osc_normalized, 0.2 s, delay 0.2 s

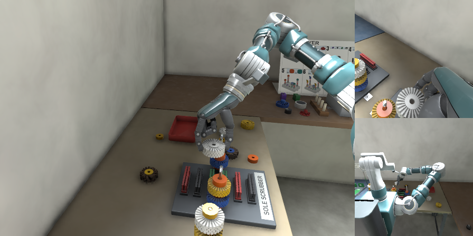R 478 23 185, -8 36 -93, 97 23 0, 34, tips 15 15 124, 15 81 125, 6 45 63, -10 43 56, -22 42 50. Base. Camera 501 574 538, 12 -88 -45, -99 -14 1

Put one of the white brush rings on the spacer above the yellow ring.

[0.000, 0.000, 0.000, 0.000, 0.000, 0.000, 0.63, 0.000, 0.000, 0.000, 0.000, 0.000, 0.000, 0.000, 0.000, 0.000, 0.003, 0.009, -0.004, 0.000, 0.000, 0.000, 0.000, 0.000, 0.000]
